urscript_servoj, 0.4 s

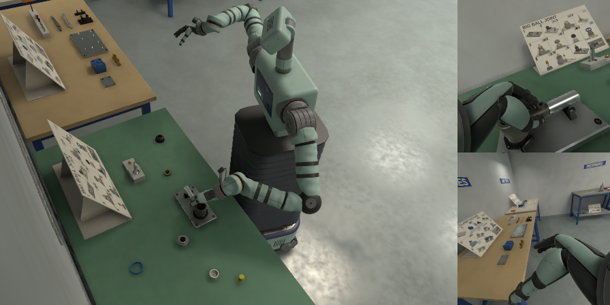R joints -40 84 61 143 -163 106 -67, 358 -459 1148, 78 9 -62, 1 -99 -13, 81, tips 13 -10 103, 18 89 104, 3 90 105. L joints 3 52 -16 121 35 -57 87, 458 278 869, 30 -39 -87, -93 -33 -17, 13, tips 11 -27 104, 19 -52 105, 4 -53 105. Torso joints 268. Base. Camera 717 1206 2235, -25 -62 -74, -95 30 8
servoj([-0.6985, 1.4718, 1.0727, 2.5025, -2.8428, 1.8573, -1.1666]) # right
rq_move(0) # right
set_thumb([0.013, -0.010, 0.103]) # right
set_index([0.018, 0.089, 0.104]) # right
set_middle([0.003, 0.090, 0.105]) # right
servoj([0.0587, 0.9043, -0.2792, 2.1173, 0.6101, -1.0002, 1.5172]) # left
rq_move(214) # left
set_thumb([0.011, -0.027, 0.104]) # left
set_index([0.019, -0.052, 0.105]) # left
set_middle([0.004, -0.053, 0.105]) # left
set_torso([0.268])
set_base([0.000, 0.000, 0.0000])

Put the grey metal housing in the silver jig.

servoj([-0.6989, 1.4703, 1.0728, 2.5030, -2.8430, 1.8567, -1.1671]) # right
servoj([0.0510, 0.8877, -0.2886, 2.0991, 0.5834, -0.9766, 1.5043]) # left
rq_move(255) # left
set_thumb([0.016, -0.058, 0.088]) # left
set_index([0.017, -0.036, 0.098]) # left
set_middle([0.004, -0.037, 0.098]) # left
set_base([0.000, 0.000, -0.0003])
